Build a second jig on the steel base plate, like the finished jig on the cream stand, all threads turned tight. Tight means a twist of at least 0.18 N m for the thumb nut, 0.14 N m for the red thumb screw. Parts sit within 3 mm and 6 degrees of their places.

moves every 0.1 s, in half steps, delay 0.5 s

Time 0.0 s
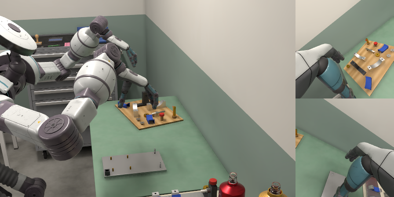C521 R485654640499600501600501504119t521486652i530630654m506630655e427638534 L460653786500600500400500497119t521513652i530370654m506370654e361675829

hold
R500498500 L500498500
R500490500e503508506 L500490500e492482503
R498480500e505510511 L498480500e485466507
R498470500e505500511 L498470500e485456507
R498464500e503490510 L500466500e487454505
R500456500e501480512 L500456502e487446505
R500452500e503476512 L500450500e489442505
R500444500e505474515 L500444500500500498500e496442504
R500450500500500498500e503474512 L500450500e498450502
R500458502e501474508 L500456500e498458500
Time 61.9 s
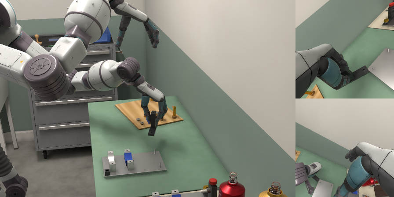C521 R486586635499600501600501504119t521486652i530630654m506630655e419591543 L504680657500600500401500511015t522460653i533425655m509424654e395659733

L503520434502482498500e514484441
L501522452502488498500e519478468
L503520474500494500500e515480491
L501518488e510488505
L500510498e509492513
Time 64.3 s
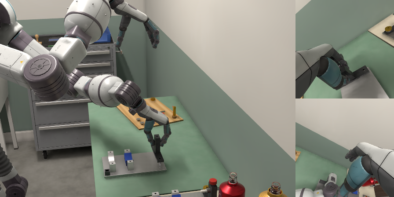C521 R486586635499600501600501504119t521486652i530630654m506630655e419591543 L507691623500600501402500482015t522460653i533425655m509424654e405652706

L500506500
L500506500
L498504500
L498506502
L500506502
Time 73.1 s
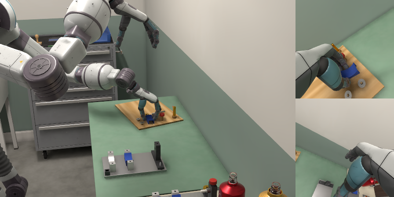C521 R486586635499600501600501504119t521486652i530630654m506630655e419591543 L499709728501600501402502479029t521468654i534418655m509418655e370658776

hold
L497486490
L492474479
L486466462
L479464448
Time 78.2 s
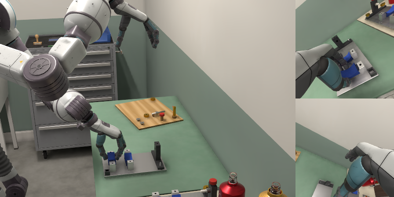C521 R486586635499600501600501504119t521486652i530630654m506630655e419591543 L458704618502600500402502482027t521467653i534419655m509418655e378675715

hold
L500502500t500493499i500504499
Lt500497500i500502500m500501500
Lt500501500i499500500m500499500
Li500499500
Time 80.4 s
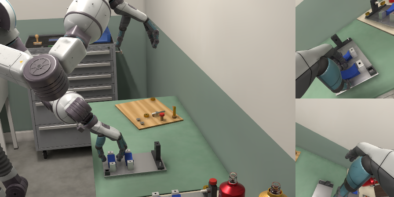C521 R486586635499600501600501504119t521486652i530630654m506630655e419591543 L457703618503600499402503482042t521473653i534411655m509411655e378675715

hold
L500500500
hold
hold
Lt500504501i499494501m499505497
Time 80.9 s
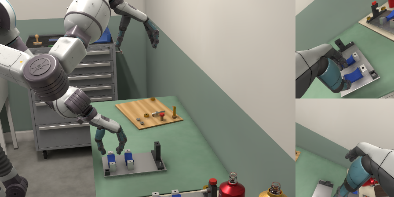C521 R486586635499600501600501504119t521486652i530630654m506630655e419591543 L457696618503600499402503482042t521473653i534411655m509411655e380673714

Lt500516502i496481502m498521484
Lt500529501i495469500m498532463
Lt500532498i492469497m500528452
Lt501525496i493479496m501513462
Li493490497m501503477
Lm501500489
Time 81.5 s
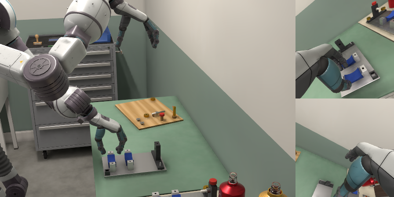C521 R486586635499600501600501504119t521486652i530630654m506630655e419591543 L458696618503600500402502482047t521479654i533403657m508419649e380673714

Lt500502500
Lt500493501i500501500
L503490508t500489502i500505502m500500499
L506478519t500487501i500507502
L512476537t499488500i499510501
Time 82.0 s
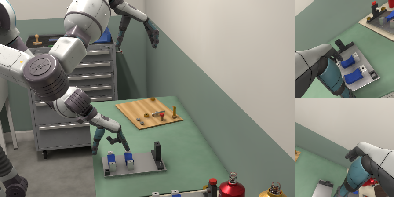C521 R486586635499600501600501504119t521486652i530630654m506630655e419591543 L457696618503600500402502482084t522513652i523371653m508446597e380673714

L519482554t500489500i500510501e507492545
L525490573t500489500i500510500e506490559
L528492583500500502500t500491498i500510500e499492566
L529498593t501490491i500511500e495492572
L530500598t502489483i500511494
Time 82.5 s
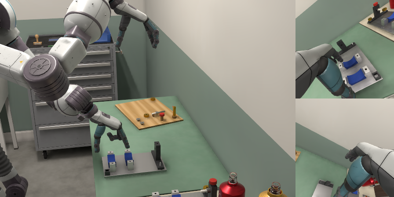C521 R486586635499600501600501504119t521486652i530630654m506630655e419591543 L459693623503600500402503482067t522499653i521379655m509446593e381673717

L532502600502500500500t502490483i501510489
L532504600t501493488i502509484
L532508598t500493495i503508486e488482573
L532510600500500502500t500494499i502509492e488480573
L534510600t500495500i501509497e485480569
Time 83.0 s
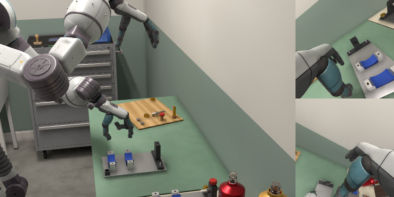C521 R486586635499600501600501504119t521486652i530630654m506630655e419591543 L466691646502600500402502482040t523481645i521397654m509446593e380670736

L532512600t500501500i500503499e483482565
L532512600i500503500e481480562
L530514598502500500500t500501500e482478558
L532514598i500501500e482478554
L532516596t500497499i500503499m500500498e482478552
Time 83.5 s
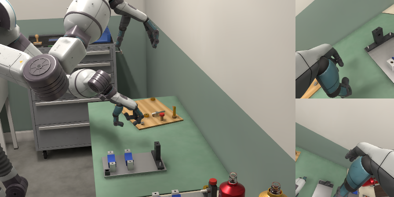C521 R486586635499600501600501504119t521486652i530630654m506630655e419591543 L475693673501600500402501482021t524471634i525412636m509446593e376666755

L527518587t500499500i500501500m499500500
L526516579500500500500m500500501
L521518565t500498500i500499500m500500501
L517522552
L509522529
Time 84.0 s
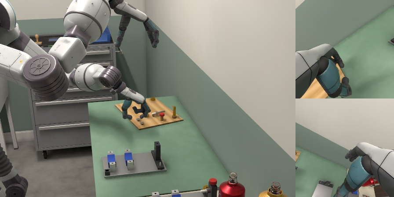C521 R486586635499600501600501504119t521486652i530630654m506630655e419591543 L484697700500600501402500482020t524471633i525415635m509446593e372660771

L503520512
L500516502
L500510500
hold
L500502500
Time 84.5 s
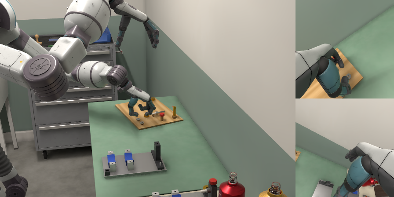C521 R486586635499600501600501504119t521486652i530630654m506630655e419591543 L489702716500600501402500482018t524469633i525415635m508446593e368657778

hold
hold
L500508500
L500518500
L500524500
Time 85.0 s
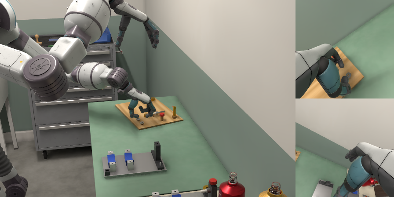C521 R486586635499600501600501504119t521486652i530630654m506630655e419591543 L489705716500600501402500482017t524468633i525415635m508446593e368658777

L500524500
L500520500e500500500
L500516500
L502508500
hold
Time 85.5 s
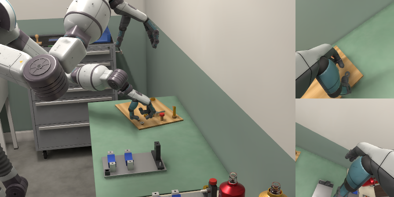C521 R486586635499600501600501504119t521486652i530630654m506630655e419591543 L489708716500600501402500482017t524468633i525415635m508446593e367659777

hold
hold
Lt500497500i500503500
Lt500495500i500505500
hold
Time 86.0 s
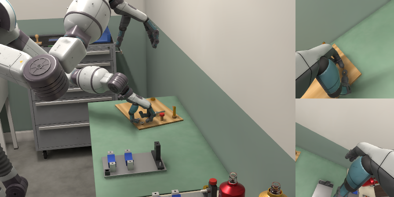C521 R486586635499600501600501504119t521486652i530630654m506630655e419591543 L489712716500600501402500482017t524468633i525415635m508446593e367659776

Li501505500
Li501505500
Lt500499500i501505500
Lt500498500i500505500
Lt500497500i500505500
Lt500496500i500505500
Lt500496500i500500499
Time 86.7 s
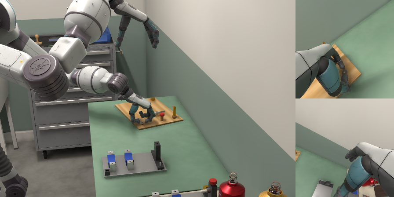C521 R486586635499600501600501504119t521486652i530630654m506630655e419591543 L489712716500600501402500482010t524464633i526421635m508446593e367659776

Lt500499499i500502498
Lt501498498i501504498m500500496
hold
Lt501497499m500500496
Lm500500496
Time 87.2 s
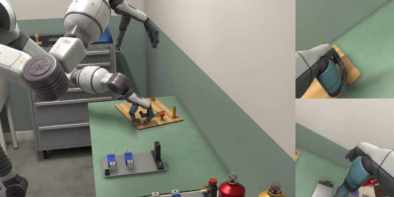C521 R486586635499600501600501504119t521486652i530630654m506630655e419591543 L489712716500600501402500482005t524461634i527427636m508446593e367659776

Lm500500496
Lm500500496
L498494500i501505498m500500496
L500480498
L500468496m500499497
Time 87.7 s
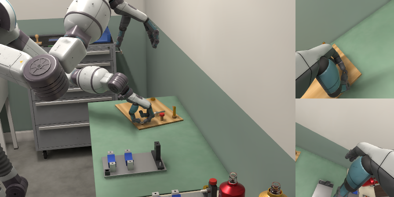C521 R486586635499600501600501504119t521486652i530630654m506630655e419591543 L489712716500600501402500482005t524461633i527427636m509446589e367659776

L501458492
L504452480
L508444465
L512440447
L515436431e550492461
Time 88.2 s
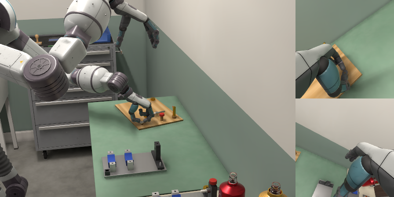C521 R486586635499600501600501504119t521486652i530630654m506630655e419591543 L489709716500600501402501482005t525462634i527427636m509445583e368659777

L516436419e557492452
L517440413e558494442
L516448407e557496434
L518450405500498500500e558492428
L518456401e556490423
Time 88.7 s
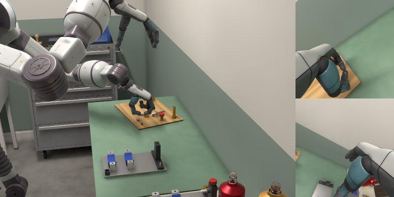C521 R486586635499600501600501504119t521486652i530630654m506630655e419591543 L491694707501600501402501482005t525462634i527427636m509444581e376657771

L518460399e554490421
L520466400e551488419
L519472397e547486416
L521476396e543482414
L519484393e537482411
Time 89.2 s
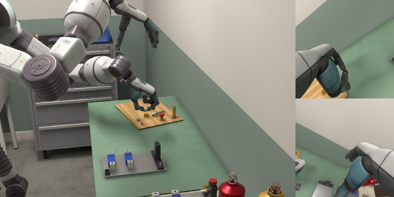C521 R486586635499600501600501504119t521486652i530630654m506630655e419591543 L496679682500600501402500481005t525462634i527427636m509444581e391655753

L519492393e531482411
L519502393e527482410
L519514395e521484412
L518530399e513488413
L518546407e508488422
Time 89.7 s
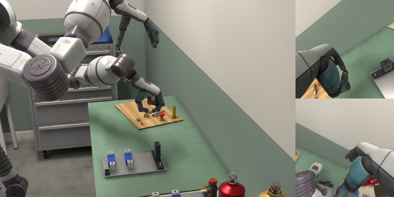C521 R486586635499600501600501504119t521486652i530630654m506630655e419591543 L501671654500600501402500481005t525462634i527427636m509444581e404651730

L515564417e516476447
L511578437e525464474
L508582459e525462491
L506578479e522468500
L503570488e520474504
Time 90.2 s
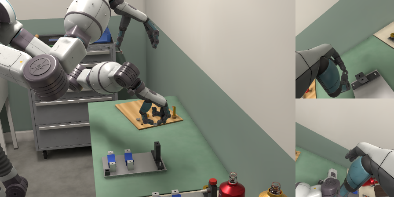C521 R486586635499600501600501504119t521486652i530630654m506630655e419591543 L506675625499600502402500481005t525462634i527427636m509445581e409646705

L502556496e514480505
L502536500e508488505
L500522502e506490505
L498516502e506492505
Le506492503
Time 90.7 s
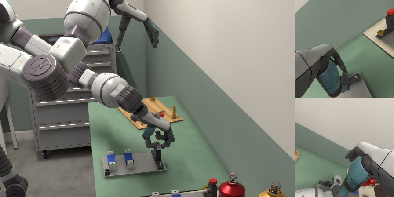C521 R486586635499600501600501504119t521486652i530630654m506630655e419591543 L509695611500600502402500481005t525462634i527427636m509445581e416637700

L500504502
hold
L500502500
hold
L500500498
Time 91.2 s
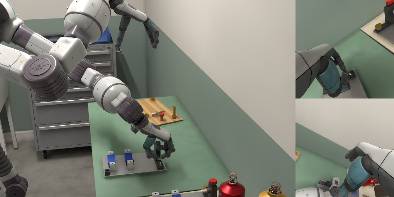C521 R486586635499600501600501504119t521486652i530630654m506630655e419591543 L509703611500600501402501481005t525462634i527427636m509445581e418634701

L501504494498500502500
L503508492e503492492
L503508492e505490492
L503506494498500500500e505492494
L500510496e502494496
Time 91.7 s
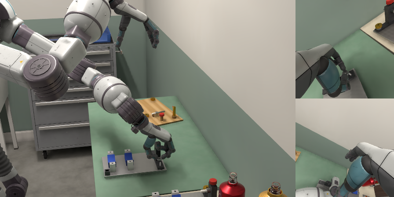C521 R486586635499600501600501504119t521486652i530630654m506630655e419591543 L509704611500600501402500481005t525462634i527427636m509445581e417634701

L502508498e504492498
L500510498e504494498
L500512500e504496498
L500498500
hold
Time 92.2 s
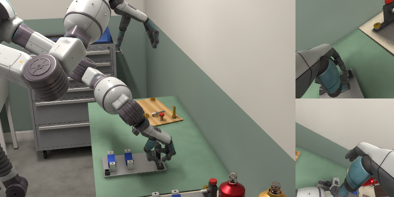C521 R486586635499600501600501504119t521486652i530630654m506630655e419591543 L510706609499600499402499481005t525462634i527427636m509445581e418632699

hold
hold
Lt500495498i500503499
hold
L500500500
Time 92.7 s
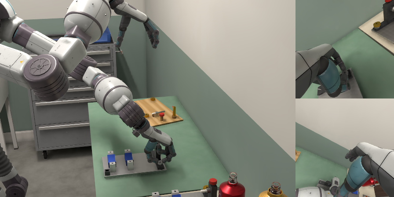C521 R486586635499600501600501504119t521486652i530630654m506630655e419591543 L510707609499600499402499481005t525462634i527428636m509445581e419630699

L500494500t500497498i500502499
L500488500i500501499m500501502
L500490500m500501503
hold
Lm500500502
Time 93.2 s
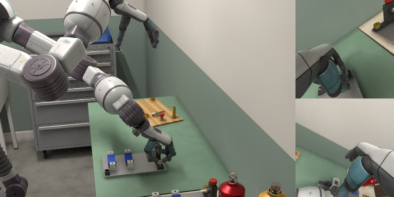C521 R486586635499600501600501504119t521486652i530630654m506630655e419591543 L510707609499600499402499481005t524462634i527428636m509445581e419631699

hold
hold
L500500500494500501500e501498512
L500500502486500501500e499504526
L502500504482500500500
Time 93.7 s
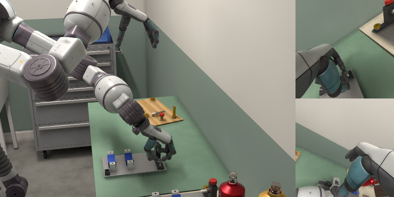C521 R486586635499600501600501504119t521486652i530630654m506630655e419591543 L510705609499600499402499481005t524461633i527427636m509446584e419630700

L502502504482500502500
hold
hold
hold
hold
hold
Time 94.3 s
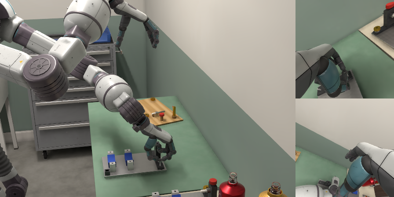C521 R486586635499600501600501504119t521486652i530630654m506630655e419591543 L510705609499599489402497481005t524461633i527427636m509445585e419632705

L500504500
L500510500
L500512500
L500512500
L500510500
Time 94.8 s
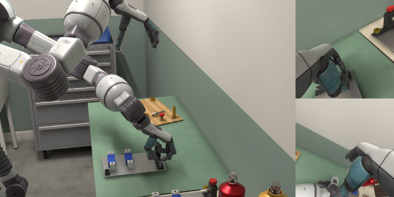C521 R486586635499600501600501504119t521486652i530630654m506630655e419591543 L510705609498599487402496482005t524461633i527427636m509445585e419632706

L500512500
L500512500
L500512500
L500512500
L500510500
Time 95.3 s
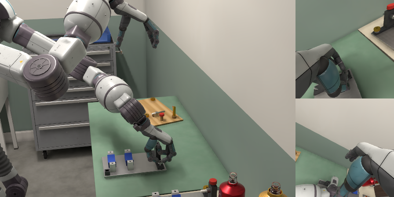C521 R486586635499600501600501504119t521486652i530630654m506630655e419591543 L510708609498599487402496482005t524461633i527427636m509445585e418633705

L498506500
L500500500
L500500500
hold
hold
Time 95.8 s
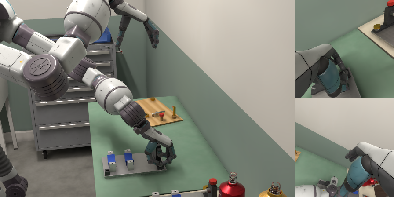C521 R486586635499600501600501504119t521486652i530630654m506630655e419591543 L510711609498599487402496482005t524461633i527427636m509445585e417634704

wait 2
Lt501498499
Lt500499500i500501500
Lt500501500i500499500
hold
Lt500501500i500499500
Lt500502500i500498500
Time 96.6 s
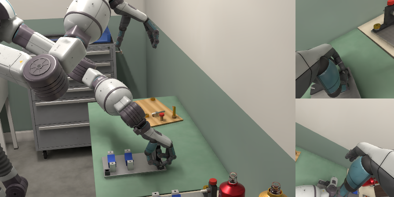C521 R486586635499600501600501504119t521486652i530630654m506630655e419591543 L510711609498599487402496482005t524461633i527427635m509445585e417634704

Lt500503500i499496500
Lt500506500i499491500m500500502
Li499492500m500500505
Lt500502500m500500506
Lm500500505
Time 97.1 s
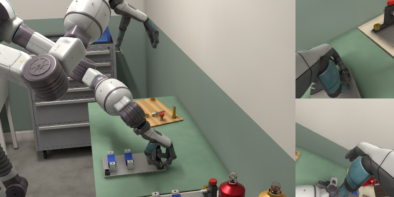C521 R486586635499600501600501504119t521486652i530630654m506630655e419591543 L510711609498599487402496482006t524463633i527426635m509445585e417634704

Lt500499500m500500503
Lm500500502
hold
hold
L500488500t501501500i500499500
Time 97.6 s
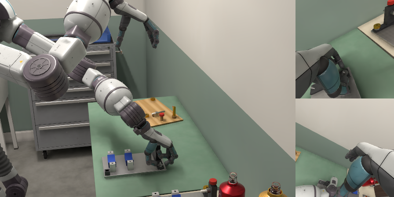C521 R486586635499600501600501504119t521486652i530630654m506630655e419591543 L510711609498599487402496482016t524467633i526417635m509446591e417634704

L500474500
L500460502t500501500i500499500
L497452506
L499438512
L498428518e516472536
L495418530502500500500e519466546
L489414543504500500500e516466556
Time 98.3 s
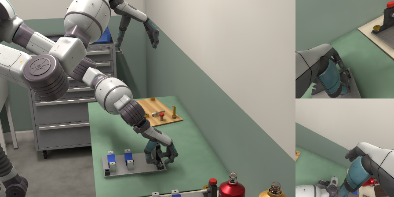C521 R486586635499600501600501504119t521486652i530630654m506630655e419591543 L510707609498599487402496482016t525467633i526416635m509446593e418633706

L488416557504500500500e511470566
L487420567e506470573
L484430577504500502500e502472579
L481438583e498476582
L481448588504500502500e491478586
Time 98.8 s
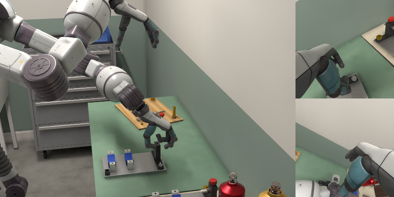C521 R486586635499600501600501504119t521486652i530630654m506630655e419591543 L509688614499599487402497481017t524468633i526416635m509446593e422626717

L480454594e485480589
L480460598504500500500e481480590
L478472600e475484588
L477478602504500502500e469486587
L479482602e465486587
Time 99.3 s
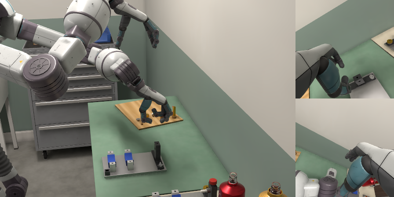C521 R486586635499600501600501504119t521486652i530630654m506630655e419591543 L505670632500599490402498481017t524468633i526416635m509446593e422621734

L477492604504500502500e459488586
L477500604e455490586
L479504602502500500500e451490583
L477514602504500500500e446492579
L477520602e442494574
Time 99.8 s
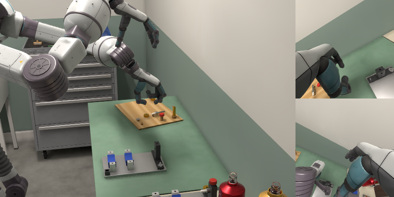C521 R486586635499600501600501504119t521486652i530630654m506630655e419591543 L498659661500600493402499481017t524468633i526416635m509446593e414615764

L480524600504500500500e440492570
L478540596e439498564
L480546592502500500500e440500558
L481558587502500500500e443504550
L482568577504500500500e448508541
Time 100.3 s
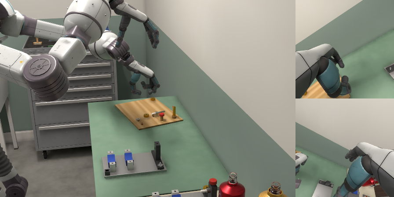C521 R486586635499600501600501504119t521486652i530630654m506630655e419591543 L492661687500600495402499481017t524468633i526416635m509446593e403613782

L485576567e455512529
L488584555502500500500e462516520
L488588541502500500500e471522509
L493580527502500498500e482526500
L496570516502500498500e490524495
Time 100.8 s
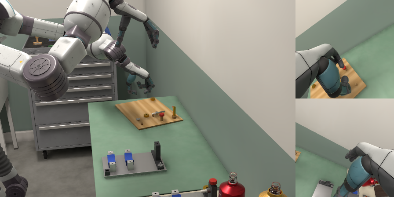C521 R486586635499600501600501504119t521486652i530630654m506630655e419591543 L486673715500600498402500481017t524468633i526416635m509446593e384613801

L495562506
L500540502
L500528500
L500516502
L500510502
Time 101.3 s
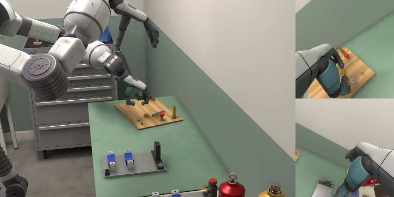C521 R486586635499600501600501504119t521486652i530630654m506630655e419591543 L484695727500600500402500481017t524468633i526416635m509446593e377619803

L500504500
hold
hold
L500500500
L500502500
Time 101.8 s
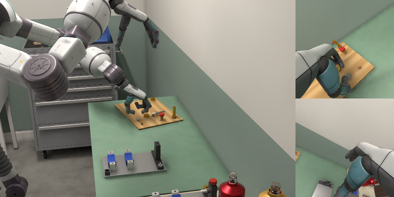C521 R486586635499600501600501504119t521486652i530630654m506630655e419591543 L483704728500600500402501482017t524468633i526416635m509446593e377622802

L500510500502500500500
L502518500
L502524500
L502526500
L500522500
L500516500
L500508500
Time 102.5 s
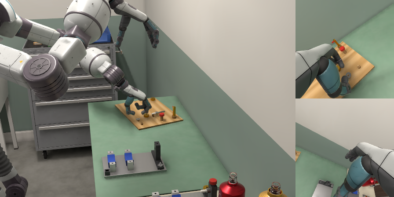C521 R486586635499600501600501504119t521486652i530630654m506630655e419591543 L483706728500600501402501481017t524468633i526416635m509446593e377623801

L500502500502500502500
hold
L500500500500500500500
Lt500499500i500502500
Lt500495500i500505500
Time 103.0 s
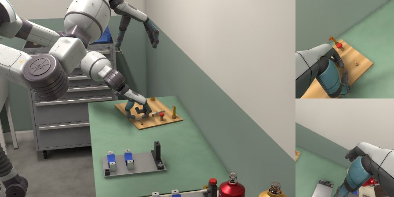C521 R486586635499600501600501504119t521486652i530630654m506630655e419591543 L484712728500600501402501482017t524468633i526416635m509446593e377626800

hold
Li501505500
Li501505500
Lt500499500i501505500
Lt500498500i500505500
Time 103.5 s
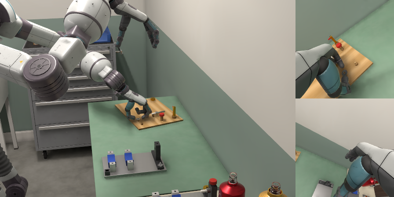C521 R486586635499600501600501504119t521486652i530630654m506630655e419591543 L484712728500600502402500482016t524467633i526417635m509446593e377626800

Lt500497500i500505500
Lt500497500i501505500
Lt500501500i500501500
Lt500498499i500503498m500500499
Lt500497498i500503497m500501496
